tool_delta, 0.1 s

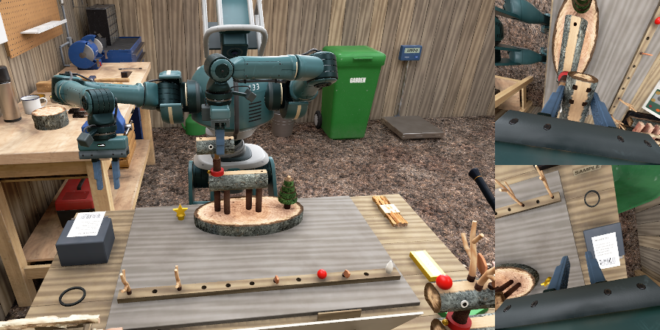R -351 492 848, 2 98 -21, -99 0 -12, 30. L -71 424 941, -1 100 -1, 12 0 -99, 48. Base. Camera 1556, 0 46 89, 100 -1 0

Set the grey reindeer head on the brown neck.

L495476504500500500490 B500500500
